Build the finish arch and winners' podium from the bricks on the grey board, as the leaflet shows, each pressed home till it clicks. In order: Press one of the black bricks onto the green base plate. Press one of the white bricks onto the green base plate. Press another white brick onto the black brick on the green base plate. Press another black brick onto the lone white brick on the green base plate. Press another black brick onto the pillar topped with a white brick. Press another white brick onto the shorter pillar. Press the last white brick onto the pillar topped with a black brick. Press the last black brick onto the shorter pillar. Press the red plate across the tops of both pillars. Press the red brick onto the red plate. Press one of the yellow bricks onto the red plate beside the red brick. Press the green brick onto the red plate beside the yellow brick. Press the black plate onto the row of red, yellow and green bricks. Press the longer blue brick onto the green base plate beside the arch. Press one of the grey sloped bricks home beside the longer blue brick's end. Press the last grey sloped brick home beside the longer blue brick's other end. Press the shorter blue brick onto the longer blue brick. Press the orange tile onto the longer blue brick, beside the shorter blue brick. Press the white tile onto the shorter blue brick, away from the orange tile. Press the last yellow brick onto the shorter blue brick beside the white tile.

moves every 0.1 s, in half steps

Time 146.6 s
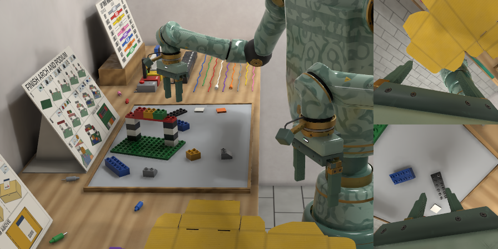C522 R486666718500600499433501574048e556626710 L561644507501600500464500593110e625583474

R505532518502488501500e504510487
R502522505
R501512503
R502506501
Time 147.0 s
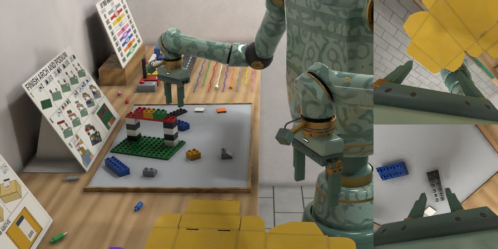C522 R486671720500600499429500570048e556627708 L561644507501600500464500593110e625583474

hold
R500500500
hold
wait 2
R497508501500498500500
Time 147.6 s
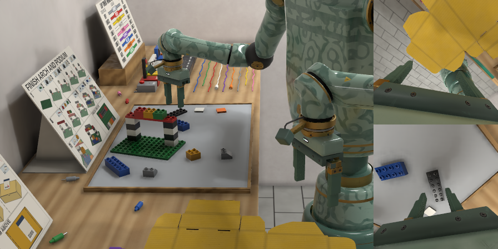C522 R486671721500600500429500570048e557627708 L561644507501600500464500593110e625583474

R494518499
R496526500
R498530499
R501526498
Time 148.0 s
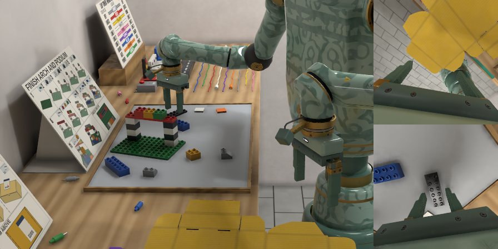C522 R485676721500600500428500570048e556628707 L561644507501600500464500593110e625583474

R500518500
R500510500
R500504500500498500460
R502500501500498500460
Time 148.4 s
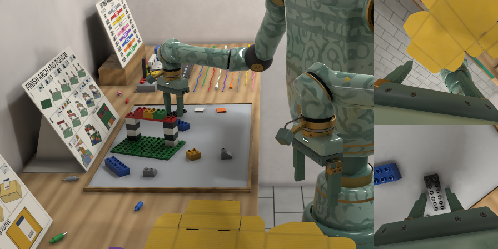C522 R485679721500600500428500569047e556628706 L561644507501600500464500593110e625583474

R502500501500500500460
R500500500500500500490
R499496497500502500490
R497482487502506501490
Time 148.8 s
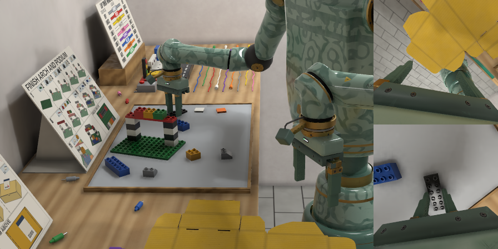C522 R485679721500600500428500569031e556628706 L561644507501600500464500593110e625583474

R494466472500514500500
R486454446498530499500e483510480
R481448426498546499500
R476446417500554500500e473496491
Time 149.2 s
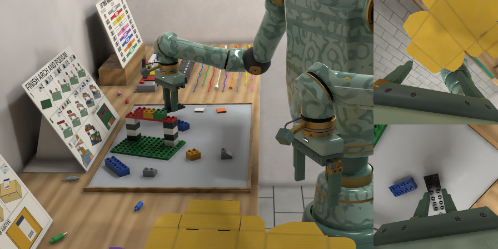C522 R483670710499600500445500584031e553630702 L561644507501600500464500593110e625583474

R474446416500554500500e470470530
R477446415498554499500e465456545
R480448414496552500500e455448542
R476446412496552500500e445442535
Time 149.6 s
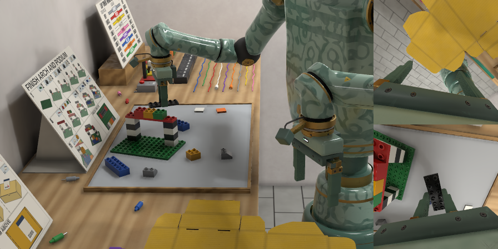C522 R479660693500600502478498598031e545622709 L561644507501600500464500593110e625583474

R479446412496554500500e439448519
R479448412496556500500e437456502
R478452413496552500500e435462488
R479466421497546501500e443474476
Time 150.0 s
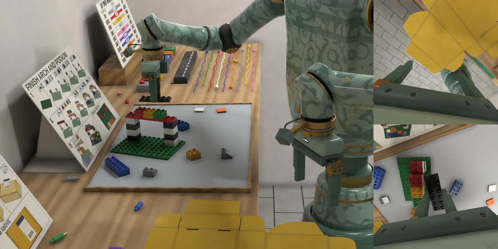C522 R474649674500600501519499598031e531612710 L561644507501600500464501593110e625583474

R483486434497536501500e460490469
R492504458498522499500e479506474
R497516483498508499500
R500518496
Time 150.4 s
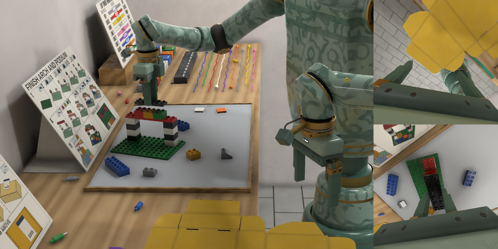C522 R471648663500600500540499592031e526612705 L561644507501600500464500593110e625583474

R500512500
hold
hold
hold
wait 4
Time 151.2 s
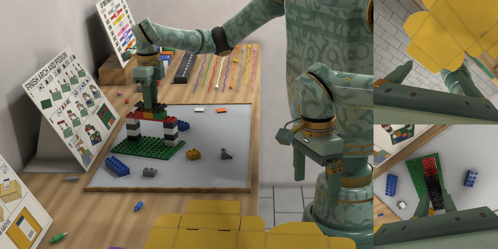C522 R471650662500600500540500592031e526613704 L561644507501600500464500593110e625583474

R500500500500502500500
hold
hold
R499500502
R497502501
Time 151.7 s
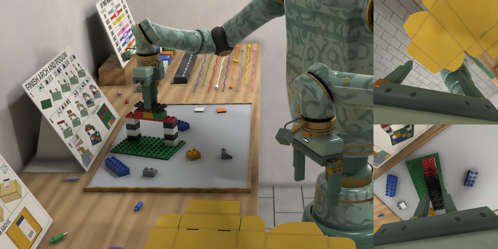C522 R471650663500600500541500591031e526613704 L561644507501600500464500593110e625583474

R498504499501500498500
R498506499
R498506499
R500506500
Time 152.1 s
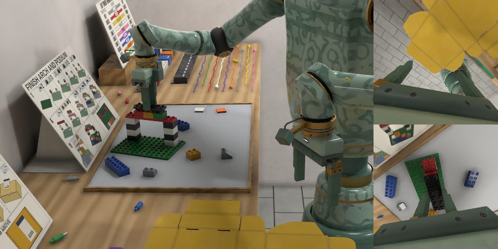C522 R470652662501600501541499591031e526614703 L561644507501600500464500593110e625583474

R500506500
R500506500
R502510501
R502516501
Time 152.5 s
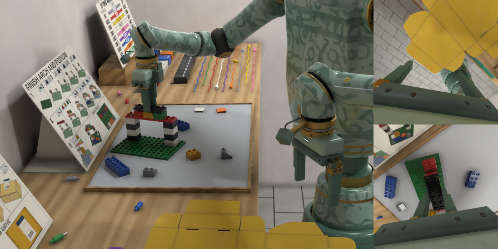C522 R470652662501600501541499591031e526614703 L561643507501600500464500593110e625583474

hold
R502516501501502498500
hold
hold
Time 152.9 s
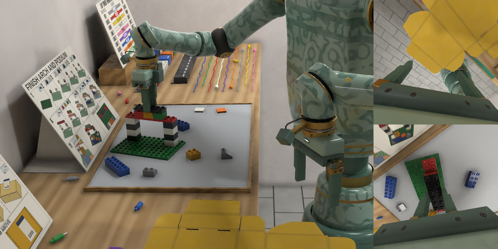C522 R470652662500600501541499591031e526614703 L562644507501600500464500593110e625583474

R502508501501500498500
R502502501501500498511
R502500501
hold
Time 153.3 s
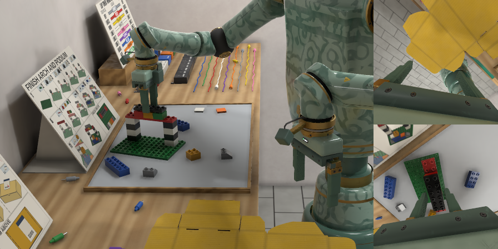C522 R470653662501600501541498591042e526614703 L561644507501600500464500593110e625583474

hold
R500498500
R499490502
R500484500
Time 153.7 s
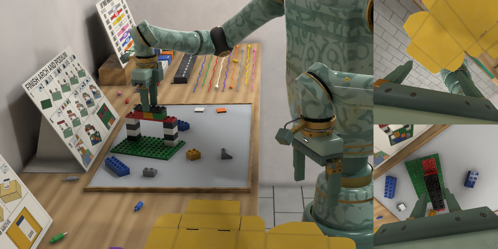C522 R470651663501600501541498591042e526613704 L561644507501600500464500593110e625583474

R501482498499500497500
R500486500
R500492500
hold
